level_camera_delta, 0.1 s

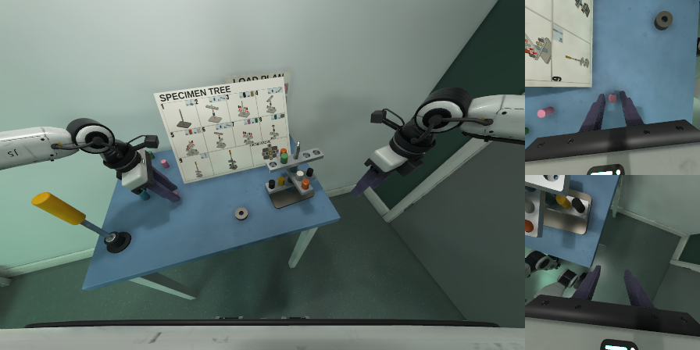R 302 417 303, -4 100 8, 90 0 44, 56. L -290 472 322, 23 97 11, 45 0 -89, 36. Base. Head 0 50. Camera 1309, 0 76 64, 100 0 0

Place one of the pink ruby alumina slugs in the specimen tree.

R500500500 L500506500500500500500
